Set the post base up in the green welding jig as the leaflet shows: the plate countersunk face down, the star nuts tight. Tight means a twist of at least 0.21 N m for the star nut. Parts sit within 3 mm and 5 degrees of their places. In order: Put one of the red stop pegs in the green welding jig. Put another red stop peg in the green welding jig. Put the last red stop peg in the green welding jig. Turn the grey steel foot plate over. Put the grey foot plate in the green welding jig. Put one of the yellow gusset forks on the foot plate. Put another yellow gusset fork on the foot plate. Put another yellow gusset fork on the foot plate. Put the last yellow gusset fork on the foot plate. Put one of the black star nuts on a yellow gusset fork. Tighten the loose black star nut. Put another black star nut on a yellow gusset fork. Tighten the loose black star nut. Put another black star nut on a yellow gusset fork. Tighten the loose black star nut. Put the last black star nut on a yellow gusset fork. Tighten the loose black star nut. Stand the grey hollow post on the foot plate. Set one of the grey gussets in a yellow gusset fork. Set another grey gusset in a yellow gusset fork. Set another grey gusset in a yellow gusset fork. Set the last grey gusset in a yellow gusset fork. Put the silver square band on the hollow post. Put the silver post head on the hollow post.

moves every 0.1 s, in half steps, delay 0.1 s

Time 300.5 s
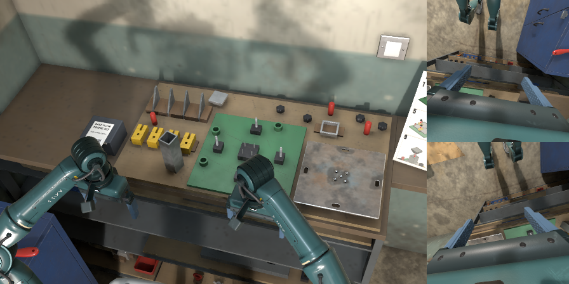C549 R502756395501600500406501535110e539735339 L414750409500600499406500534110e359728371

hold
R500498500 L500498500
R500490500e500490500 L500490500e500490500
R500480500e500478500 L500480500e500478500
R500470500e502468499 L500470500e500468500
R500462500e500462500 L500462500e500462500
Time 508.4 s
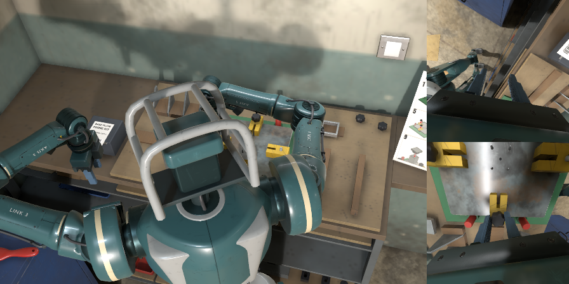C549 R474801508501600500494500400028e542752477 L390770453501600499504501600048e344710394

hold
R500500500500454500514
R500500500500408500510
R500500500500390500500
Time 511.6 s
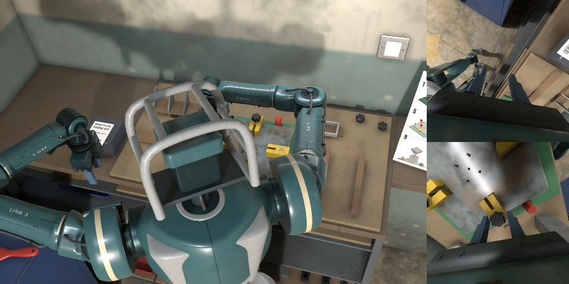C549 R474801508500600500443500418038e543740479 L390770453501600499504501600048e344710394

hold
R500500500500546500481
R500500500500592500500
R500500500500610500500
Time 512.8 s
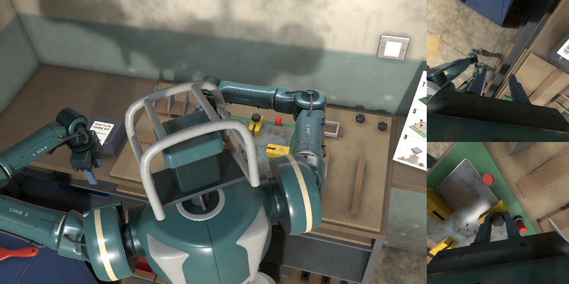C549 R474801508501600500430500571028e543743479 L390770453501600499504501600048e344710394

R500500500500610500500
R502500499500610500500
R502500499500612500500
R502500499500610500500
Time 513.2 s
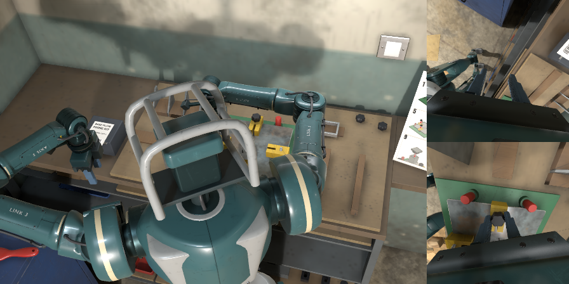C549 R474801508500600500494500600028e543745479 L390770453501600499504501600048e344710394

R502500499500610500500
R502500499500612500500
R502500499500612500500
R502500499500610500500
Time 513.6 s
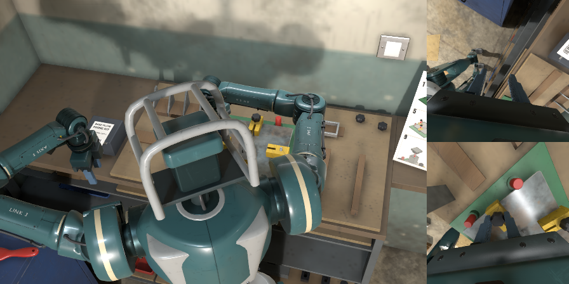C549 R474801508500600500577500564028e543746478 L390770453501600499504501600048e344710394

R502500499500610500500
R502500499500612500500e500502500
R502500499500608500500
R502500499500582500500
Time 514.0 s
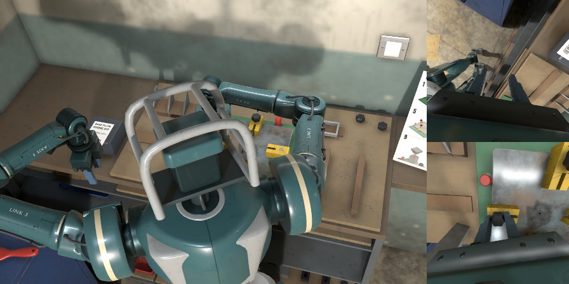C549 R474801508500600500599500488028e543748478 L390770453501600499504501600048e344710394

R500500500500462500500
R501500502
hold
hold
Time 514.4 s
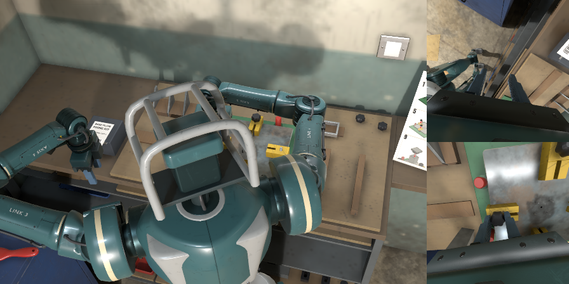C549 R474802508500600500598500483029e543747478 L390770453501600499504501600048e344710394

hold
R500500500500498500516
hold
hold
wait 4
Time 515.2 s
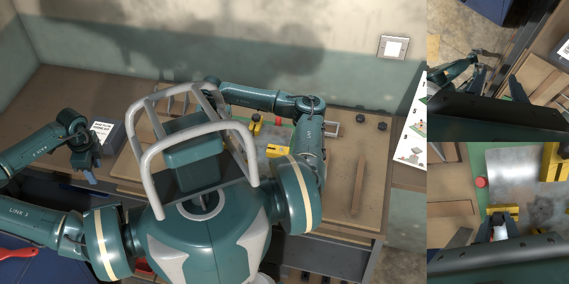C549 R474801508500600500599500486030e543747478 L390770453501600499504501600048e344710394

hold
R500490500
R502470499
R520456503500490500500
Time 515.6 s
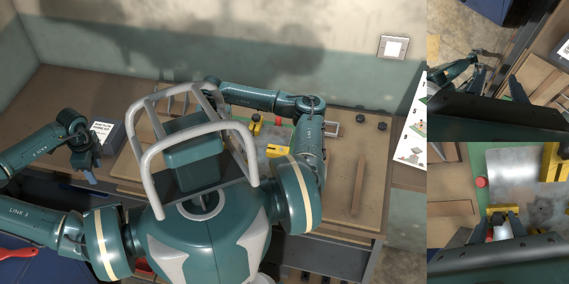C549 R474801508500600500599500486044e543747478 L390770453501600499504501600048e344710394

R551452511502474499500
R580466517500458497500
R597488522499450498500
R605506523498444497500
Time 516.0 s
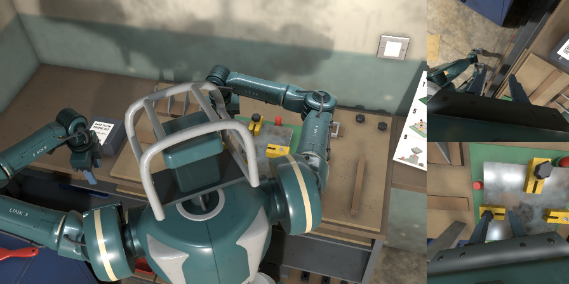C549 R484792510501600501600499504044e551743477 L390770453501600499504501600048e344710394

R607512522499442496500
R606512520500442497500
R604510522500444497500
R605510523500444497500
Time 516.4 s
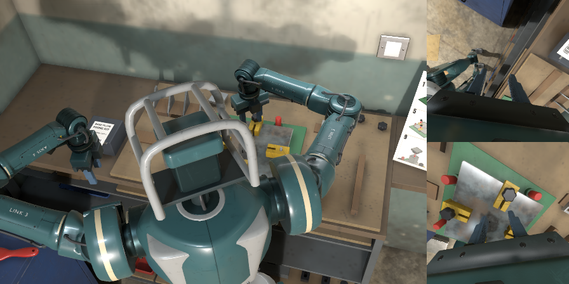C549 R504793514503600501592497540044e566742470 L390770453501600499504501600048e344710394

R607510525500444497500
R605510523499444496500
R605512523499444496500
R605512523499444496500
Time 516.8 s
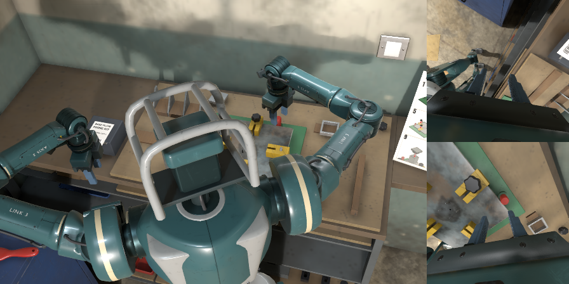C549 R527796519504600502568496573044e578741463 L390770453501600499504501600048e344710394

R607510522499444496500
R605510523499444496500
R605510523498444497500
R605510523496444495500
